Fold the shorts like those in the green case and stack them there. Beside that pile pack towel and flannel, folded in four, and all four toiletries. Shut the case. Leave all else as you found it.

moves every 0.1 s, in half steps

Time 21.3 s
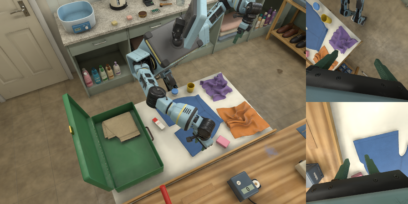C554 R560784374500600500447500585046e499727421 L640737548476596486556525579110e631708625

R500502500 L510524508494478526500e526562512
L508528504494478528500e530570508
L508532500496478532500e530574504
L504532496498480534500e528572498
L502534492500482534500e528574492
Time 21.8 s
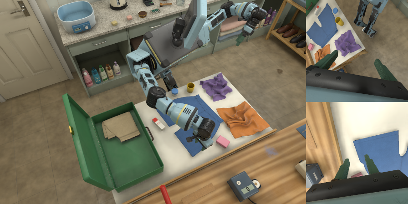C554 R560785374500600500447500585046e499728421 L641745548454585476529541587110e638726627

L498536486502484536500e530580484
L494538482506486538500e530582478
L492538476508488538500e528582470
L488536470510492540500e528580460
L482536464512496540500e526582450
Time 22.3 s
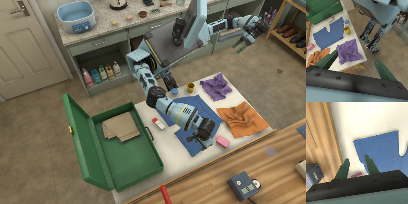C554 R560785375500600500447500585046e499727421 L639755541429565475504540591110e646748620

L476532458514500538500
L472530452516504536500
L468528446518506534500
L466526438522508530500
L465522428524510528500
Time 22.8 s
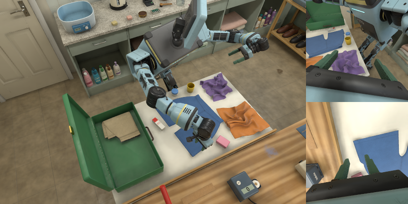C554 R560784375500600500447500585046e499727421 L631762527410543489499523597110e651768601

L461520416524510524500
L459518404524510518500e505534390
L455518394526508512500e503516386
L451520384526506506500e497502384
L447522380526504500500e493490384
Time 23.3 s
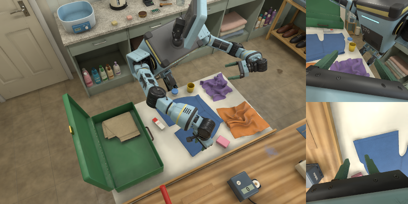C554 R560784374500600500447500585046e499727421 L618767498405532506506499600110e652776569

L445524382526500492500e489476390
L443526388526498484500e485466396
L445526394524498478500e479458402
L447530402522496474500e475452406
L451530410520494470500e471448412
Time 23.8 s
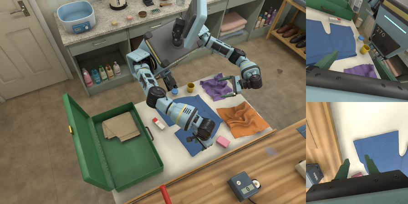C554 R560784374500600500447500585046e499727421 L602774470412546515503474596110e647766540

L457530418518494466500e467442420
L463528424514492462500e465438428
L473526430510490460500e463436434
L483524436510490458500e456438440
L492518440506488456500e456436448
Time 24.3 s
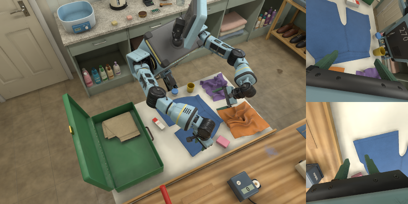C554 R560785374500600500447500585046e499727421 L593782451433572517484464592110e636750520

L498512444504488456500e454440458
L506506450500488458500e456446462
L512502454498488460500e456448466
L518494456498488460500e454452472
L520488460496490462500e454454476
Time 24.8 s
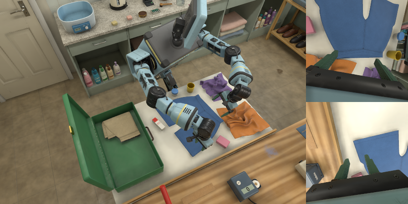C554 R560785375500600500447500585046e499727421 L596782438464593512462474589110e623735510

L522486464494490466500e460460480
L524478468492490468500e466460486
L522480472494492470500e464468490
L520476474494492474500e468474492
L516480478494492478500e474480494
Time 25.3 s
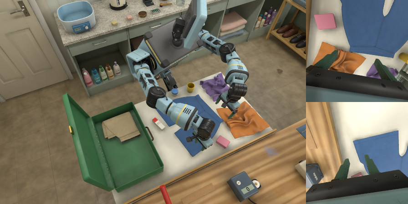C554 R560785375500600500447500585046e499728421 L601777430488599504451490586110e613726505

L514480482494494482500e478478498
L512484488496496486500
L510486490496498490500
L506492494498498494500
hold
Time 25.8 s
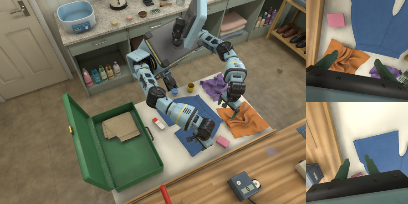C554 R560785374500600500447500585046e499727421 L604773427500600500447500585110e609722504

hold
R498516502502500500500 L500528500500500500483
R498534504502498500497 L500556500502500500466
R496542504502498502500 L500570502
R496540502502498502500 L500566502502500502470
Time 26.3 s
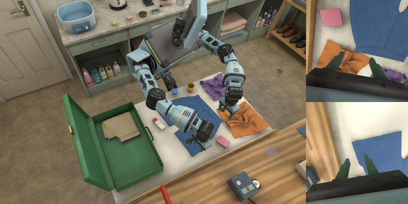C554 R560791375499600501446499584043e498730421 L604785427500600501447499585069e610726504

R496540504504498502500 L502566502502500502500
R496540504 L502566502502500502480
R496540504502498500500 L500566500502500502500
R496538504502496502500 L500562502502500502500
R498530502 L500546502
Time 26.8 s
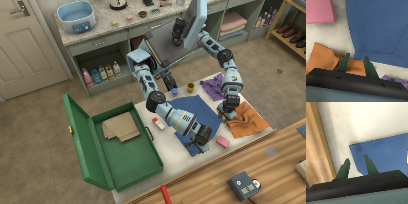C554 R559801376498600503444496583043e498736420 L604800427498600503447496585042e612736503

R500522502500500500500 L502528500
R500518500 L500518500
R498518500 L498518500
R500518500 L500518500
R500518500 L500518500
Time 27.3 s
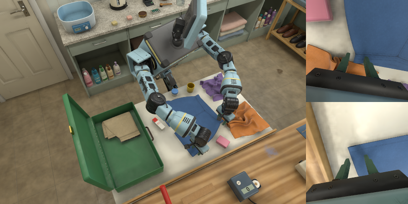C554 R559807376498600503444496583043e498738419 L604807428497600503447496585042e612739502

hold
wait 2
R500500500 L500500500
hold
R500504500 L500504502
R500506500 L500506504
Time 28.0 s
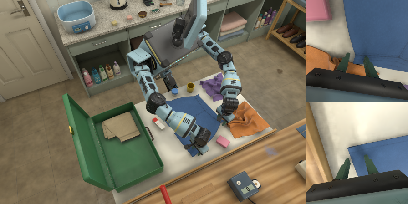C554 R558808376498600503444496583043e499739419 L604808428497600503447496585042e612740502

R500508500 L500506504
R500506500 L500506504
R500504500
hold
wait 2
R500502500 L500504500
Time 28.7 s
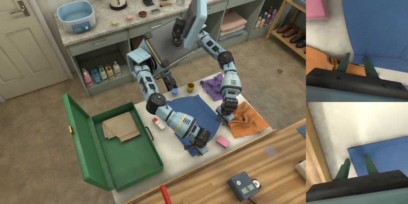C554 R558809376498600503444496583043e499740419 L604809429497600503447496585042e613740503

R500504500 L500506500
R500504500
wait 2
R500504502500500500494 L498504502502500500495
R498504504500500500489 L498504504502500500490
L498504504
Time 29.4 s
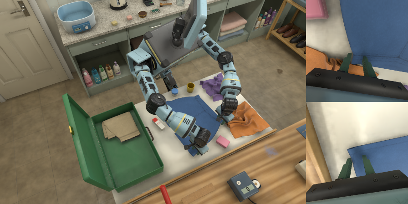C554 R558810377498600503444496583032e498740419 L604809429497600504447495585032e613741503

R498504502500500500493 L500506502498500498493
R496504504 L498504504
R496504504500500500496 L498506504500500500496
R496504504 L498506504
R498504502500500500495 L498506504500500500495
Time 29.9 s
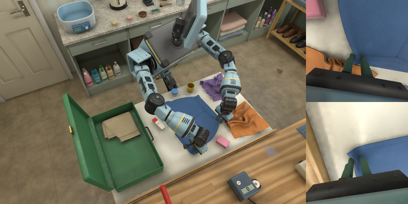C554 R558810378498600503444496583022e497739419 L603809430498600504447496585021e614740504

R496504504 L498506504
R496504502500500500494 L498506504500500500495
R496504502 L498506504
R496506502500500500494 L500506504500500500494
R496506504500500500494e494492500 L498506506500500500494
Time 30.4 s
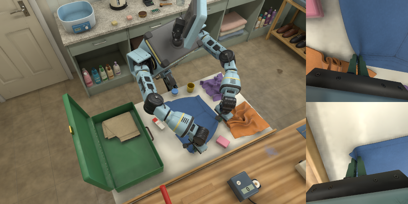C554 R557809379498600504444496583004e495739418 L603809431498600503447496585005e616739504

R494506506 L496508506
hold
hold
hold
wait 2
R494484504 L500496504
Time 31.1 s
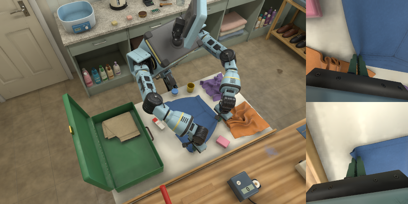C554 R556809380499600503444496583004e494737418 L602809432498600503447496585005e616738505

R492462508 L498486506
R490452512 L498480506
R490458516498500500500 L498480506498500498500e504476504
R488462518 L496482506
R486462520 L494484508
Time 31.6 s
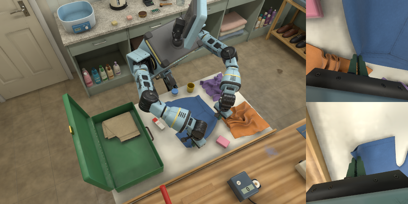C554 R554799384498600503444497583004e488731418 L601805433499600503447497585004e618733506

R486462522 L494484508
R486464522500500500500 L496484508
R486466524 L496484508
R484468524498500500500e474474504 L494486510498500500500
R484468526e470474506 L494486510
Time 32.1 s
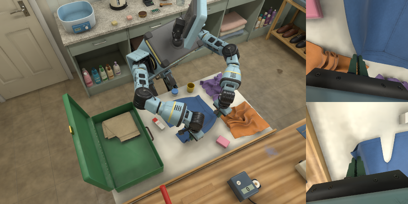C554 R551790389499600502444497583004e480724419 L600801435498600502447497585004e620729508

R484468526e472478506 L494484508
R482470526500500500500 L492486510
R482472528 L494488510500500498500
R482472530500500498500 L494488510
R482472530 L494486510
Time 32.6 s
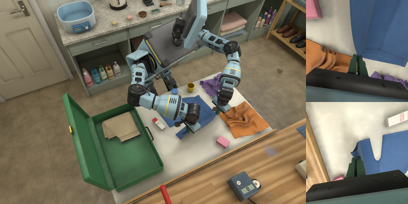C554 R545781397500600501444499583004e472720420 L598797438500600501447499585004e621726510

R482472528 L492486512498500500500
R482476530498500500500 L492488512
R480476532e472502502 L494488512
R480478530e474508500 L494490510
R486488516e484500502 L496494506
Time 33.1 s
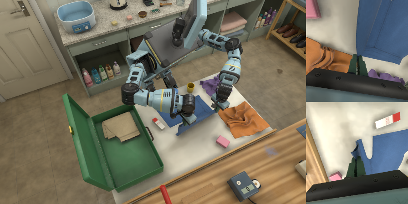C554 R540774406500600500444500583004e464719421 L596794441500600500447500585004e623722513

R496496504e496496502 L498498502
Re502500500
hold
hold
hold
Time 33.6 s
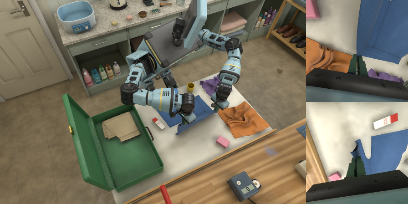C554 R540774406500600500444500583004e464718421 L596793442500600500447500585004e623722513

hold
hold
hold
hold
B496500500
B485501500
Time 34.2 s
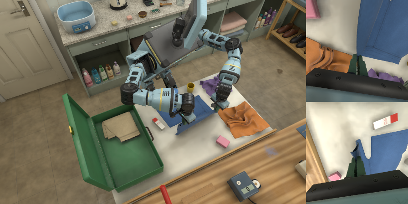C554 R540774406500600500444500583004e464718422 L596793442500600500447499585004e623722513

B470503500
B457505500
R496494508 L496494508498500498500 B450506500
B450505500
B458504500
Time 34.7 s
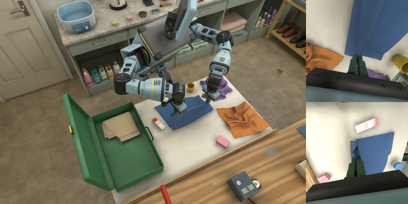C554 R528774426500600500444500583004e452718440 L584793461500600500447500585004e611722532

L502502496 B472503500
B488502500
hold
hold
hold
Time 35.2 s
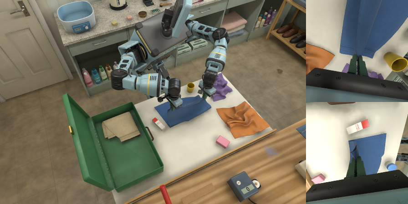C554 R524774432500600500444500583004e448718447 L580793467500600500447500585004e607722539

hold
hold
hold
hold
hold
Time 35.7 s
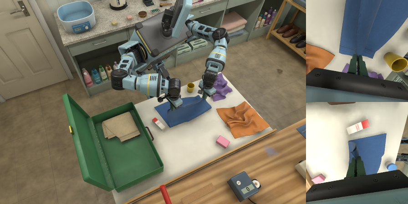C554 R524774432500600500444500583004e448718447 L580793467500600500447500585004e607722539

R492508514500504500500 L498504504
R484518526500508500500 L496508508
R480522530 L494510510
R482520528 L494508510
R482522528 L494508510
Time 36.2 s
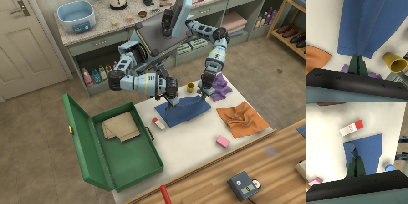C554 R520778438500600500447500585004e444720447 L579795469500600500447500585004e608722539

R482524528 L494510510
R482524528 L494510508
R484524526e484520498 L494510508
R484526526e484522498 L494510510
R484528524e486522498 L494510510
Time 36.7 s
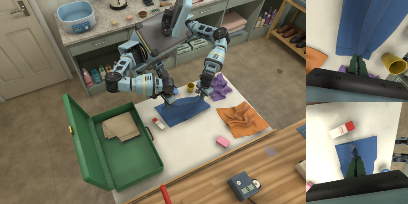C554 R516785445500600500447500585004e439724447 L578798472500600500447500585004e609722540

R484526524e486514500 L494508508
R484526524 L494510508
R486528524 L496512508
R486530522 L496510508
R486532522 L496510508
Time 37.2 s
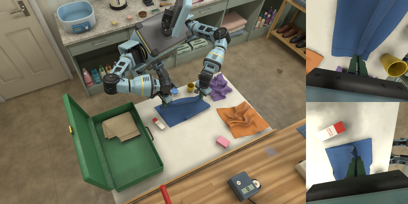C554 R512792451500600500447500585004e435728447 L576800474500600500447500585004e610723540

R486532520 L496512508
R488532520 L496512508
R488534518 L496512506
R490534516 L496512506
R490532514 L496512506
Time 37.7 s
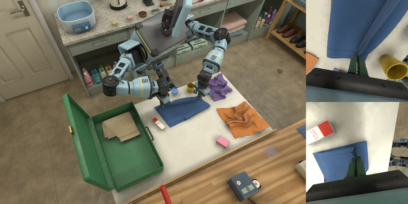C554 R509802457500600500447500585004e433732447 L575804476500600500447500585004e610724541

R494520508
hold
L502500500
R500500500
R498500500500500500508 L502500500500500500505
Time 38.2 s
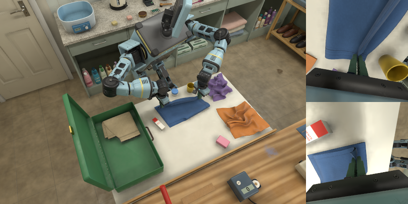C554 R508804458500600500447500585004e433733447 L575805476500600500447500585004e610724541

R496502502 L500500502
R496502504500500502516 L498502504500500500510
R498502506 L496502504
R498502508500500500512 L496502504500500500509
R496502508 L496500506
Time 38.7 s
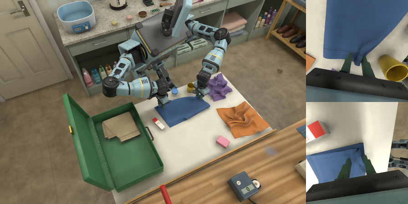C554 R507805460500600500447500585036e433734447 L574805477500600500447500585028e611724541

R494500508 L496500506
R492492510e494490504 L496494506
R492486514 L494488508
R492484516 L494484510
R490482514 L494482510
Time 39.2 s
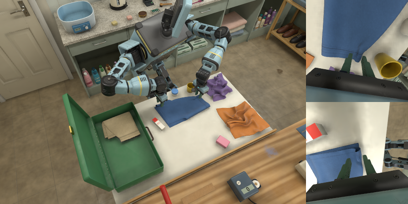C554 R505802463500600500447500585036e431732448 L573803479500600500447500585028e611722542

R494468508 L496466506
R500452500 L498452502
R504446496 L500446500
R502450496 L500448500e494470510
R500470498 L500468500
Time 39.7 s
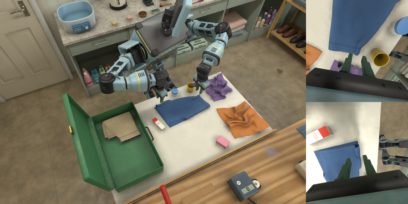C554 R505790463500600500447500585036e429729449 L573790480500600500447500585028e611716545

hold
R500500500
hold
R500500500
hold
R500496500500508500500 L500498498500492500503
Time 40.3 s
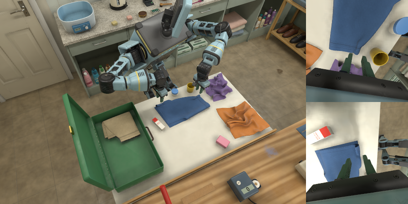C554 R505789463500600500447500585036e429728449 L573790480500600500447500585028e611715545

R500490502500522500500 L504494494500478500500
R498484504500532500503 L506490492500470500500
R498482506500534500500 L506488492500466500500
R498482504500534500500e498502500 L508490494500466500503
R498484504500534500500 L508490494500466500500
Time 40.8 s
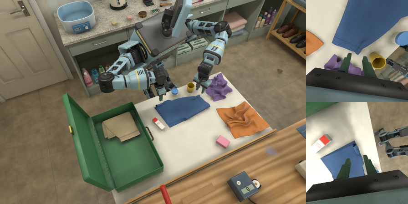C554 R504785464500600500472500596039e429727449 L574787478500600500426500568034e609713545

R498484504500534500500 L508492492500466500500
R498484506500534500500 L506492492500466500500
R498484506500534500504 L506490492500466500504
R498482504500534500500 L506488492500464500500
R498482504500534500500 L506490492500466500500
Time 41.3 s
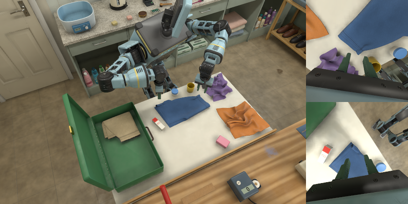C554 R504781465500600500504500600043e428726450 L576785476500600500408500540038e608711545

R498484504500534500500 L508492492500466500500
R498484504500534500500e500502500 L508492494500466500504e490488500
R498484506500534500500 L506490494500466500500e488486500
R498484506500534500504 L506488492500466500500e490490498
R498482504500534500500e502504498 L508490492500466502500e494494498
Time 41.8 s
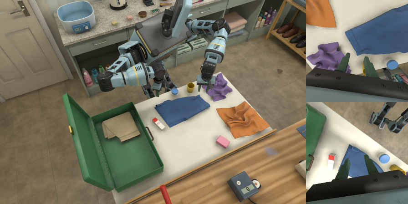C554 R503776466500600500536500593047e428725450 L578782474500600500400500509042e606709544

R498484504500534500500e502510496 L508492492500466500504
R498484504502534500500 L506490492500466500500
R498482504500534500500 L506490492500466500500
R498484504500534500500 L508490494500466500500e504508498
R498484506500534500504 L508490494500466500504e506512496
